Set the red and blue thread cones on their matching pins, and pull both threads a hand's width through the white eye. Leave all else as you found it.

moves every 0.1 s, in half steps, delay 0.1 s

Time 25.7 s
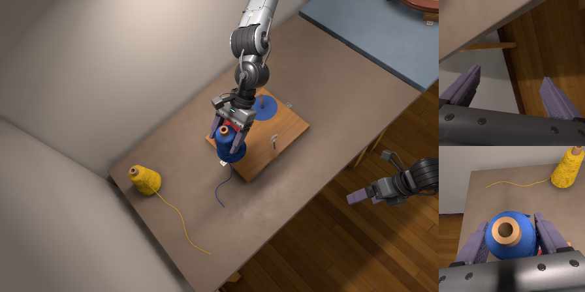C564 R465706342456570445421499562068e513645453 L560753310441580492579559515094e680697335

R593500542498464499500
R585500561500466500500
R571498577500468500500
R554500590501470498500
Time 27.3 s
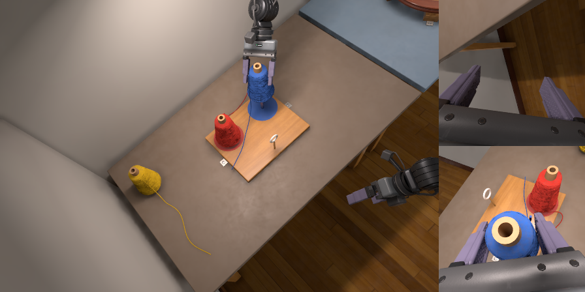C564 R489714397484571431402500522068e535617492 L560753310441580492579559515094e680697335

hold
hold
hold
R497496501
hold
R498498499
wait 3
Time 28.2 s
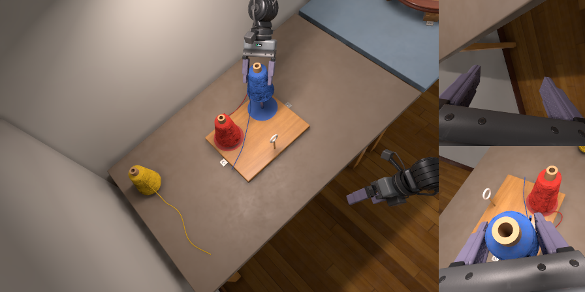C564 R488714397484571431402500522068e535617492 L560753310441580492579559515094e680697335

R499506502499498502500
R499514502
R499518502
R500516500
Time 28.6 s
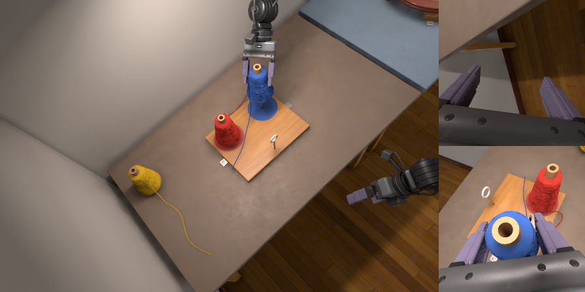C564 R488716397484570431402499521068e535618492 L560753311441580492579559515094e680697335

hold
hold
hold
hold
R498516499
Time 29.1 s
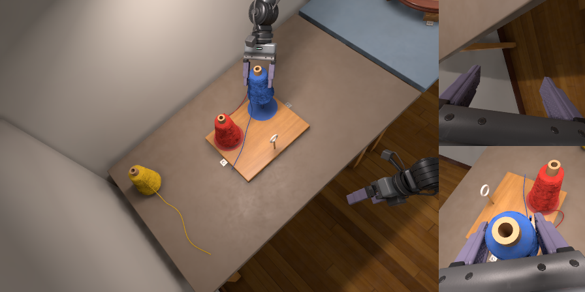C564 R488718397484570431402499521068e534619491 L560753311441580492579559515094e680697335

R500538500
R500560500
R500572500500500500500
R500564500
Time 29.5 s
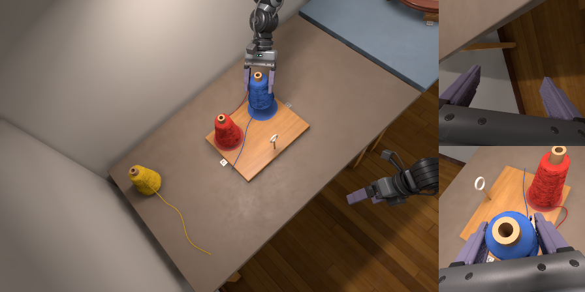C564 R488728397485570431402499521068e532624489 L560753311441580492579559515094e680697335

R500548500
R499534502
R499522502
R499510502
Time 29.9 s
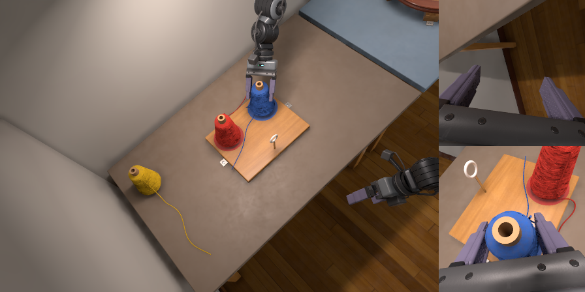C564 R488738397485570430402499521068e530632486 L560753310441580492579559515094e680697335

R500502500
hold
hold
hold
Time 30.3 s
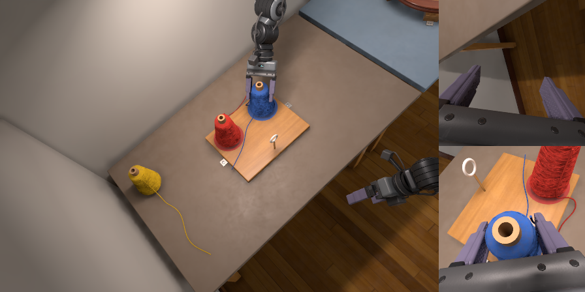C564 R488739397485570430402499521068e530633486 L560753311441580492579559515094e680697335

hold
hold
R500498500
hold
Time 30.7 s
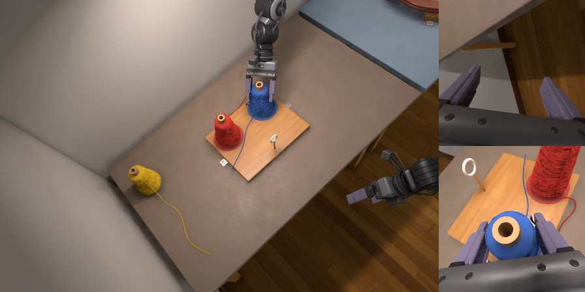C564 R488739397485570430402499521068e530633486 L560753310441580492579559515094e680697335

hold
hold
R500500500500500500526
hold
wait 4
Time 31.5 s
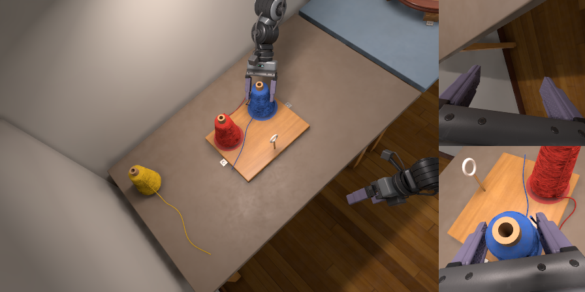C564 R488739397484570430402499521081e530633486 L560753311441580492579559515094e680697335

hold
hold
R499498502 L500500500498502499500
R502488511 L497498503494510500500
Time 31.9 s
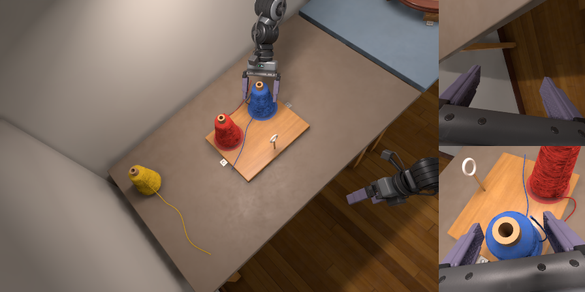C564 R488739397484570430402499521094e530633486 L560753311441580492579559515094e680697335

R506474525 L494498506487520500500
R508454545499502497500 L488496511478534501500
R510438552500506494500 L485494514472544501500
R504436537501516484500 L482494515465552503500
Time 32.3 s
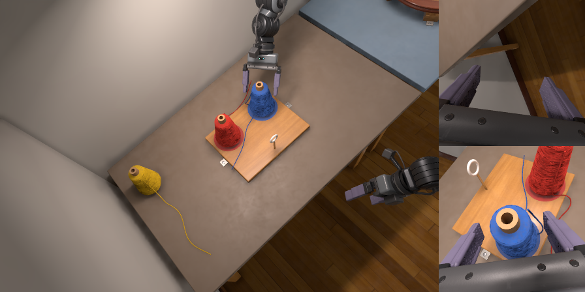C564 R489733403484570430402500522094e532626489 L559753312440580494580560496094e680697330

R499444510501530471500 L482494517461556504500
R489456482500542462500 L482492515461558504500
R483466463502550458500 L482492517461558504500
R481470451502554456500 L481494519458558505500
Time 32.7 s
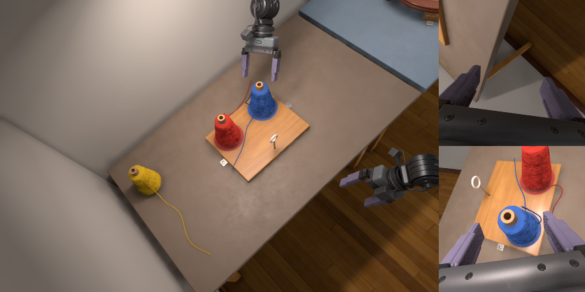C564 R489722407484573434409514538094e536616493 L555752315437577496570555454094e680697316

R481470451500556456500 L482494517458556505500e480490434
R480470453500558458500 L482494517458556505500
R478472452502560458500 L480492516458556507500
R481480451501560460500 L481492519457556509500
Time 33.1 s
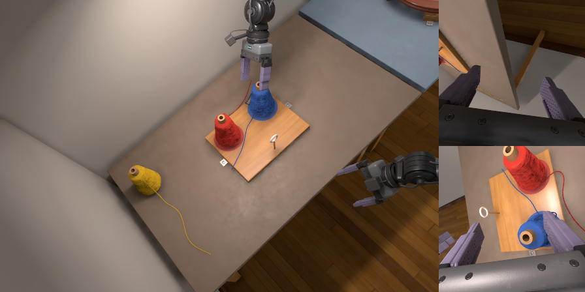C564 R485714396483580442447542573094e532620490 L551750319433574501534531411094e675695303

R481486451500560462500 L481494519455554508500
R481494451502562465500 L481494519455554508500
R478500452502564465500 L481492519454554510500
R480510453501564466500 L482492517454554512500
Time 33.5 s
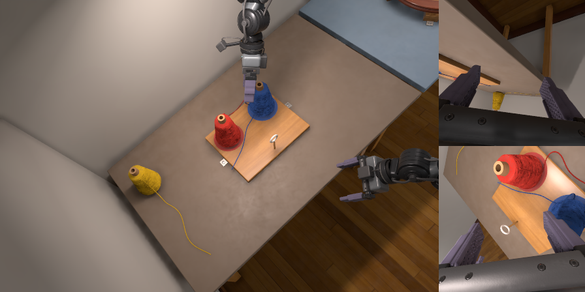C564 R481711386483585450492550586094e525628482 L547749323430572504497503400094e669693293

R481516451500566468500e464540437 L482492517454552512500
R481526451500566470500 L482492517454550512500
R480532453501566473500 L482494517452550511500
R480540453501568473500 L481494519451550513500
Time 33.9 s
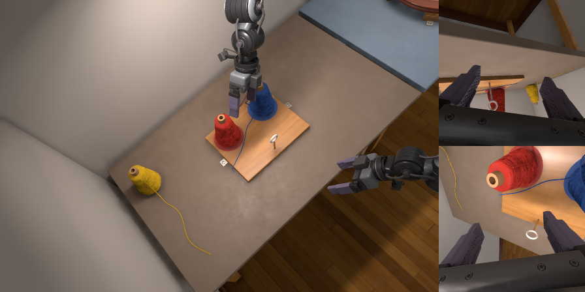C564 R476714374482590460552543574094e518638469 L542747327427567509456463418094e662689285

R482542454500564477500 L482492517456546512500
R491530471500538487500 L490496511472528507500
R498510493501514496500 L497498503490510503500
R501502504
